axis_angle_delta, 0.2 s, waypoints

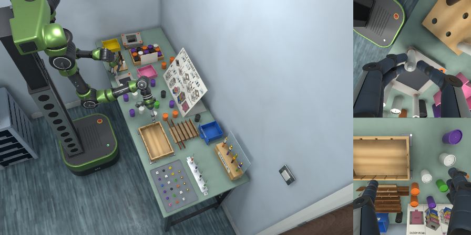R 458 -385 179, 0 0 -100, -9 100 0, 126, tips 0 -75 146, 12 74 147, -12 74 147. L 375 106 83, -3 -1 -100, 87 49 -3, 17, tips 0 17 144, 12 -17 146, -12 -17 146. Base. Camera 140 -1304 1669, 27 46 -84, 91 -40 7

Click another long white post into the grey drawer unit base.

right position: 0.0 -0.1 -0.1; rotation: -0.21 0.87 -0.45 0.2; index: 0.0 0.0 0.0; middle: 0.0 0.0 0.0
left position: 0.0 0.0 0.7; gripper: 3.0; thumb: 0.0 0.6 0.1; index: 0.0 -0.7 0.0; middle: 0.0 -0.6 0.0
base: 0.0 0.0 0.0
